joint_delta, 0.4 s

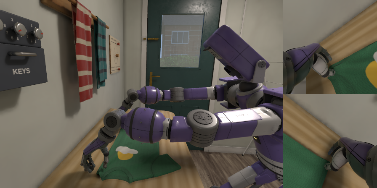R joints 113 16 -70 36 61 -65 19, 746 -178 35, -14 0 -99, 99 0 -14, 34, tips 15 22 124, 21 72 126, 4 72 125, -12 72 122. L joints 113 15 -67 30 61 -64 15, 753 195 34, -13 0 -99, -99 0 13, 34, tips 15 -22 124, 21 -72 125, 4 -71 125, -13 -72 122. Torso joints 337. Base. Camera 549 709 449, 7 -97 -21, -100 -7 2

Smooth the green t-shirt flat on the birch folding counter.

R506537503581488475539502t500499500i500501500m500501500r500501500 L504540502587488470542502t500501500i500499500m500499500r500499500 B500500500
